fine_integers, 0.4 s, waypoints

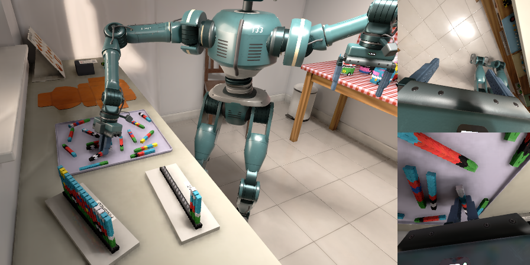R 488 -419 28, 33 -10 -94, 29 96 0, 13. L 348 391 361, 0 0 -100, 0 -100 0, 110. Base. Camera 1187 164 628, -82 -24 -51, -31 95 4
48845,-41910,2751,4156,27619,-740,1326,34840,39098,36117,-31414,-13,-2,11000,0,0,0

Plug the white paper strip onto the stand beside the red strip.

50156,-35514,8648,8769,25826,2715,846,34820,39112,36118,-31416,-13,-6,11000,-15,6,0
